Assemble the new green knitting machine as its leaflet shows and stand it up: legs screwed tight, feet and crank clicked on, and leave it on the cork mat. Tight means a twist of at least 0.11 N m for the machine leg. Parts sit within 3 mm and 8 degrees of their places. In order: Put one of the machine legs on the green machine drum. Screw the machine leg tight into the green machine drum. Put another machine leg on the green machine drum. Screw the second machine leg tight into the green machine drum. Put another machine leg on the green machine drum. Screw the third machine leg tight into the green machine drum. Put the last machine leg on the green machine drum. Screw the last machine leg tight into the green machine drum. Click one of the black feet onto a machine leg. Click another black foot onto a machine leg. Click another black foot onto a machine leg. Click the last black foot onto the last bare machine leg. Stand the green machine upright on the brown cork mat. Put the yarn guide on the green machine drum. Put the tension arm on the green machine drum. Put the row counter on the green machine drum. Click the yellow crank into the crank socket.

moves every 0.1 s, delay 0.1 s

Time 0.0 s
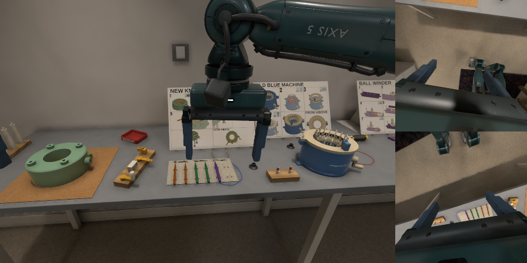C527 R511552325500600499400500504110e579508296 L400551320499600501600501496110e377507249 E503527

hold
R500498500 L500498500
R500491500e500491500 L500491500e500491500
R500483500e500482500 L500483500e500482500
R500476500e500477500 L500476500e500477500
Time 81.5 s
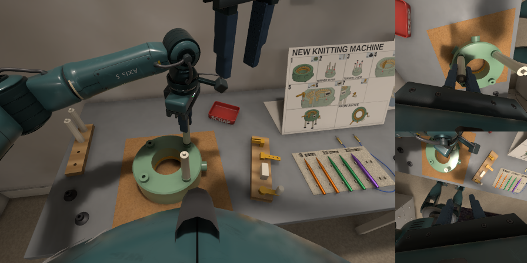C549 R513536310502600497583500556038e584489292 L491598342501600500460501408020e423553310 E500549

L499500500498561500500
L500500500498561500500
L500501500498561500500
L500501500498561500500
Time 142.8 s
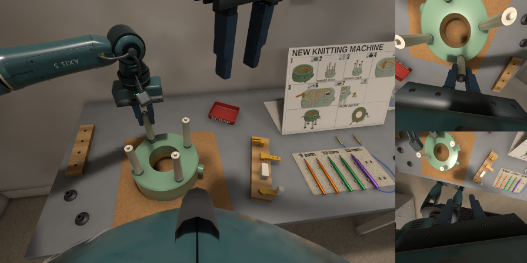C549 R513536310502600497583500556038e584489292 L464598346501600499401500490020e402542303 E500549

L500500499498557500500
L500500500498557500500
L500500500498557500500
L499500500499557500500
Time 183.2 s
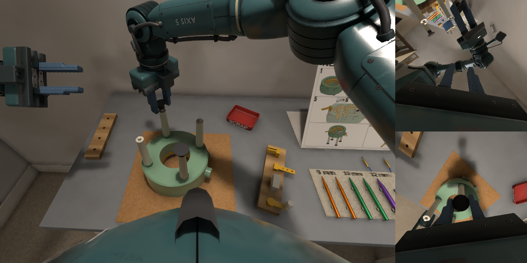C549 R474591352498600501564500577035e535518310 L440554334600500501499429571031e370554260 E500549

hold
hold
hold
R502510498
R501507499499500499500
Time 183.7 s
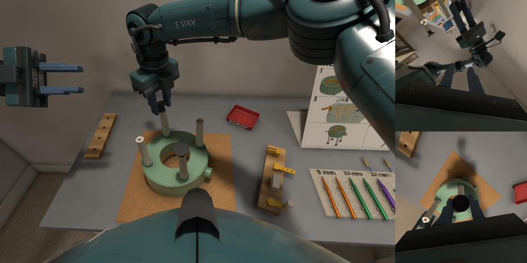C549 R474592352499600502564500577035e535518310 L440554334600500501500429571031e370554260 E500549

R501504499
R501501500500500500500
R500497500
R500493500
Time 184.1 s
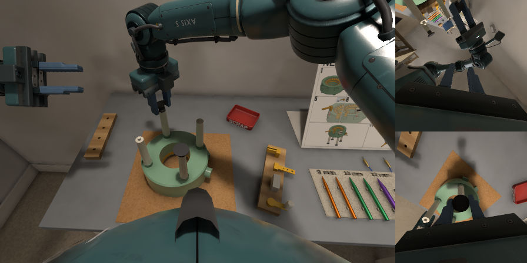C549 R474592351498600502564500577035e536518309 L440554334600500501499429571031e370554260 E500549

R500487500
R500484500
R500489500
hold
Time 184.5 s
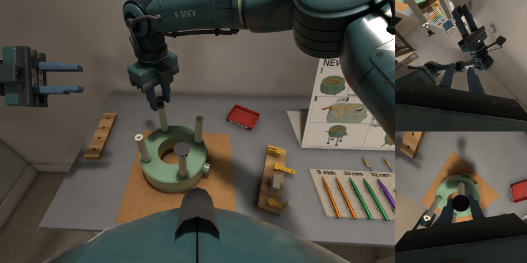C549 R474588351499600502564500577035e536516309 L440554334600500501500429571031e370554260 E500549

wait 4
R500498500
R500497500
hold
hold
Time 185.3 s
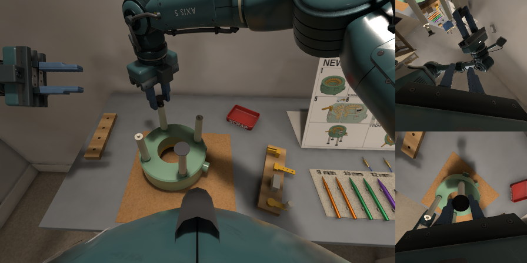C549 R474587351499600502564500577035e536516309 L440554334600500501499429571031e370554260 E500549

hold
R499501502499500500500
R498503505497500499500
R497504506497500498500
R497504506497500498500
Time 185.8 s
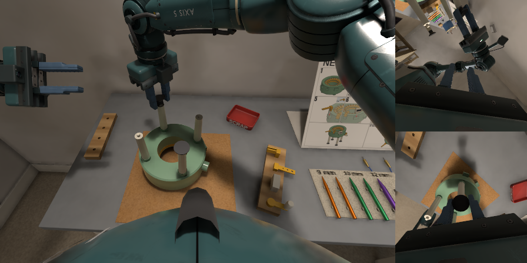C549 R474588352499600500564501577035e534518309 L440554334600500501500429571031e370554260 E500549

R497504505497500498500
R498504505497500498500
R498505505497500498500
R498505505498500499500
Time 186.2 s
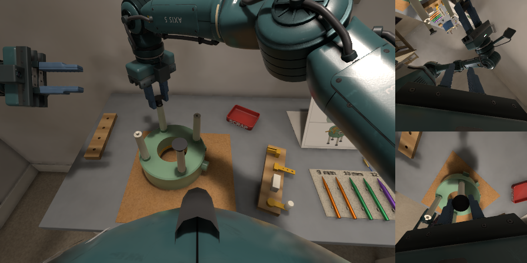C549 R473590355502600495564503577035e527524308 L440554334600500501500429571031e370554260 E500549

R498503503502500503500
R500500501507500506500
R501498500509500508500
R500499500508500509500
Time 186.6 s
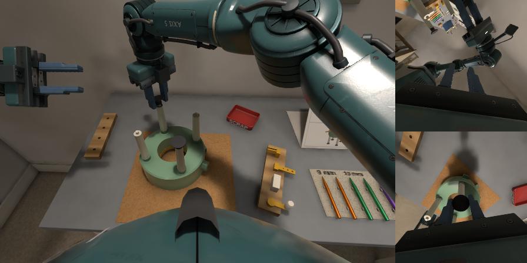C549 R472591356499600498564502577035e529524309 L440554334600500501499429571031e370554260 E500549

R500500499508500509500
R500500499509500509500
R500500500509500509500
R500499500508500508500
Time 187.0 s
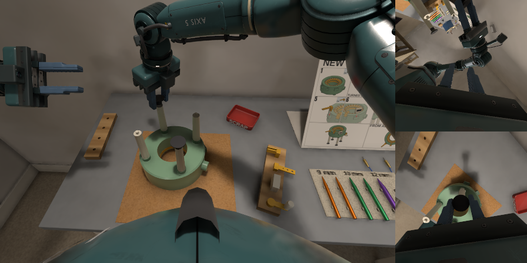C549 R472591356486598511564501577035e541517310 L440554334600500501499429571031e370554260 E500549

R500499499505500505500
hold
hold
hold
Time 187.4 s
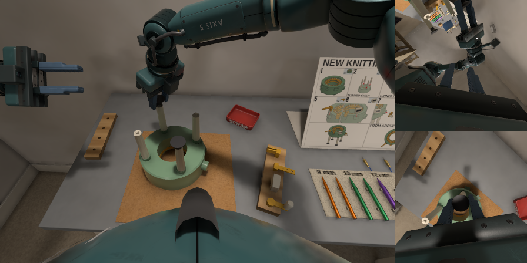C549 R472591356478596519564500577035e546514311 L440554334600500501499429571031e370554260 E500549

hold
hold
R500501500
hold
R500502500
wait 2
R500501500500500501500
hold
R500500501501499501500
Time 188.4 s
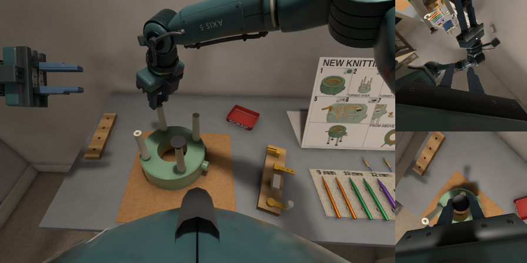C549 R472591356478596519564500577035e546514311 L440554334600500501499429571031e370554260 E500549

R499500501501499501500
R499501501501500501500
hold
R500502500
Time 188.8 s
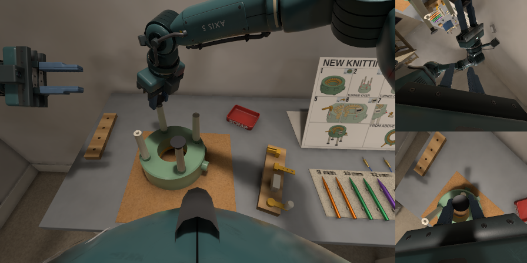C549 R472591356476595519564500577035e547514311 L440554334600500501500429571031e370554260 E500549

hold
hold
hold
R500502500499500499500
R499501500498500498500
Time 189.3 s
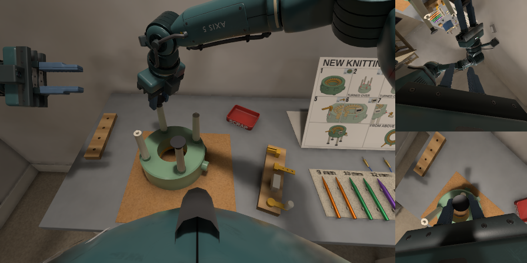C549 R472591356476595520564500577035e547514311 L440554334600500501500429571031e370554260 E500549

R499500500497500497500
R500500499497500497500
R500499499498500497500
R500499500498500497500
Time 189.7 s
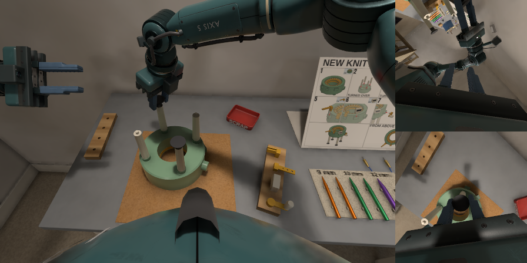C549 R472592356480597516564500577035e545515311 L440554334600500501500429571031e370554260 E500549

hold
R500500500
hold
hold
hold
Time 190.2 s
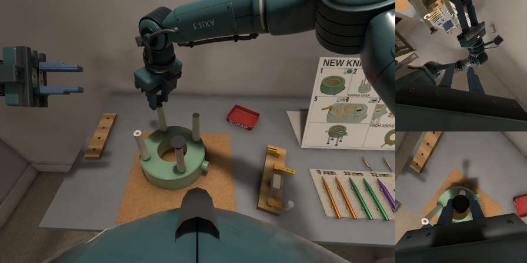C549 R472592356482597515564500577035e543516311 L440554334600500501500429571031e370554260 E500549

R500501500500500501500
hold
R500502500501500501500
hold
hold
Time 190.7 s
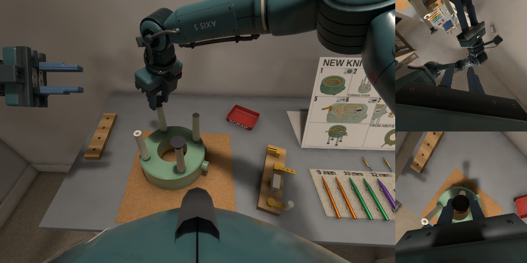C549 R472592356481597515564500577035e543516311 L440554334600500501500429571031e370554260 E500549

hold
R500502500
R500505500
R500507500
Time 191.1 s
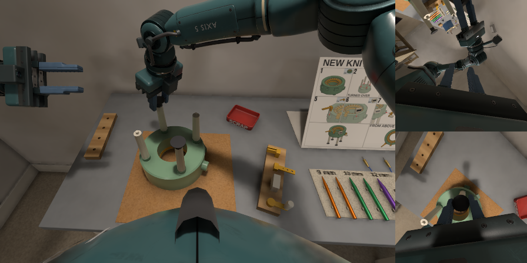C549 R472593356481597516564500577035e544516311 L440554334600500501500429571031e370554260 E500549

R500510500
R500512500
R500513500
R500514499
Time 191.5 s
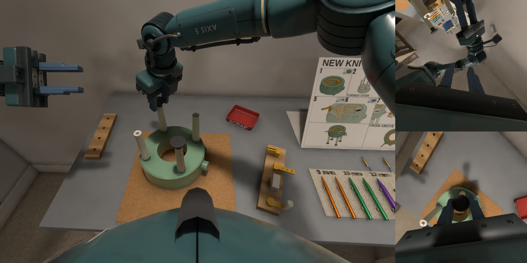C549 R472593357480597517564500577035e543516312 L440554334600501501500429571031e370554260 E500549

hold
hold
R500507500499500500500
R500502500500500500516
R500500500
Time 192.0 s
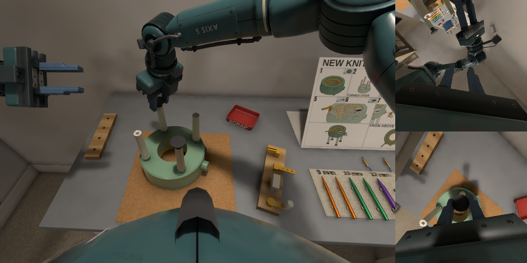C549 R472593356480596517564499577035e544516311 L440554334600500501500429571031e370554260 E500549

hold
hold
R500497500
R500485500
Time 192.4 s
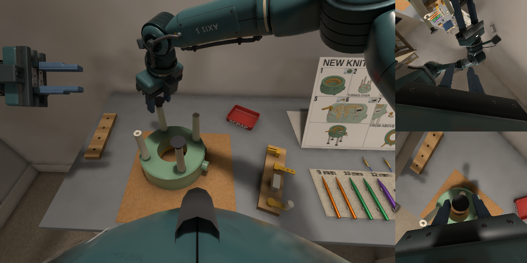C549 R472593356480597517564499577051e544515311 L440554334600500501500429571031e370554260 E500549

R500470500
R500460499
R500460499
R500474500
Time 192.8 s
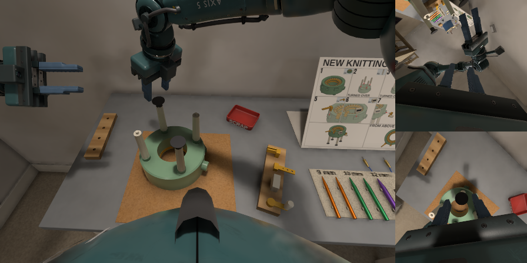C549 R472580356480596517564499577051e545511309 L440554334600500501500429571031e370554260 E500549

R500491500
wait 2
R500500500
B500499500
B500496500
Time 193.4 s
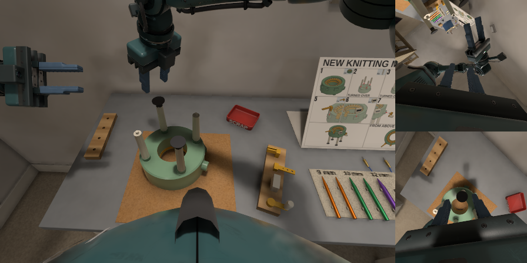C549 R472575356480596517564499577051e546508308 L440554334600500501499429571031e370554260 E500549

B500492500
B499489500
B499486500
B499484500
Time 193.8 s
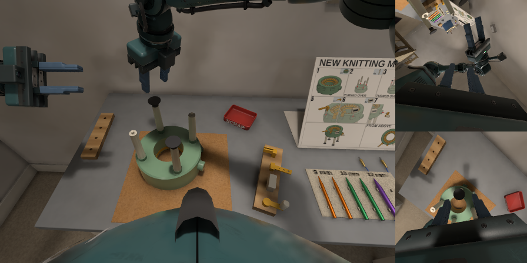C549 R472575356480597517564499577051e545508308 L440554334600500501500429571031e370554260 E500549

B499481500
B499477500
B499475499
B498473499
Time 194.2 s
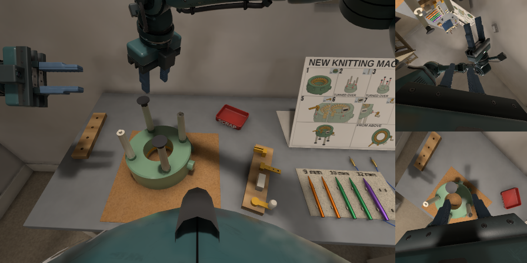C549 R472575356480597517564499577051e544508308 L440554334600500501499429571031e369554260 E500549

B498471500
B498468500
B498466500
B498465500
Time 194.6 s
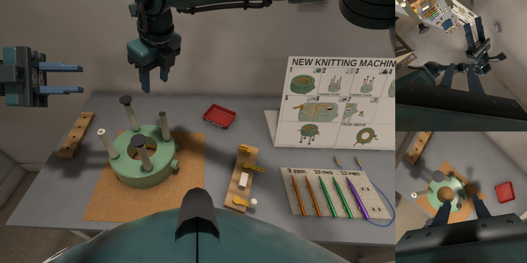C549 R472575356480597517564499577051e544508308 L440554334600500501499429571031e369554260 E500549

B498464500
B498462500
B498461499
B498460499
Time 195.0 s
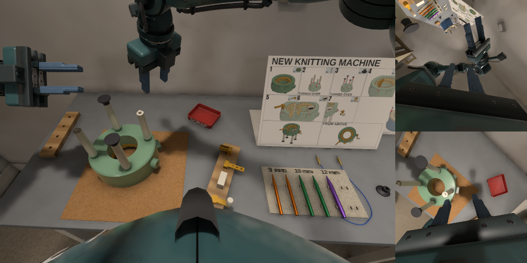C549 R472576356480597517564499577051e544508308 L440554334600500501499429571031e368554260 E500549

B498460500
B498459500
B498459500
B498460500
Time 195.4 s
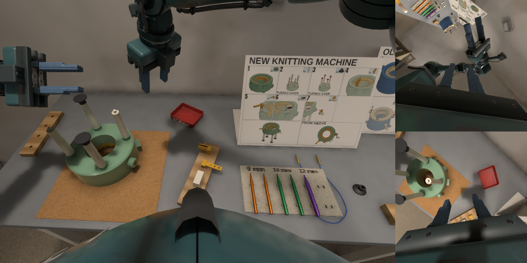C549 R472576356480597517564499577051e544508308 L440554334600500501499429571031e368554260 E500549

B498461500
B498461499
B498461499
B498463500
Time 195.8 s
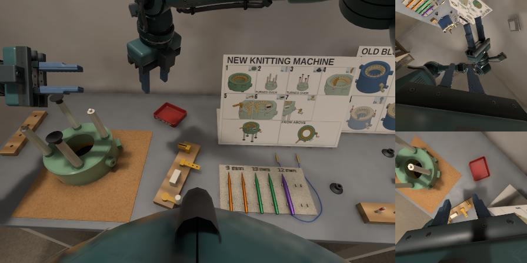C549 R472576356480597517564499577051e544508308 L440554334600500501499429571031e368554260 E500549

B498465500
L498500500500500499500 B498466500
B498468500
B498470500
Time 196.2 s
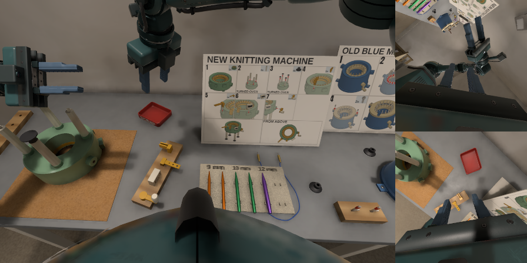C549 R472575356480597517564499577051e544508308 L440554334600500501499429571031e369554260 E500549

B498472500
B499475500
B499477500
B499480499
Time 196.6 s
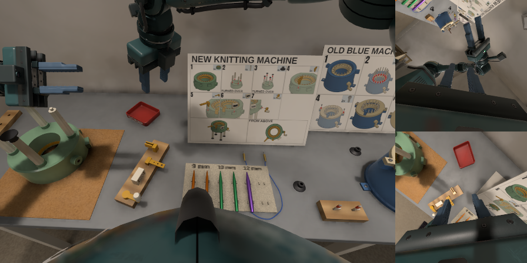C549 R472575356480596517564499577051e544508308 L440554334600500501499429571031e369554260 E500549

B499482499
B499486500
B499489500
B499492500
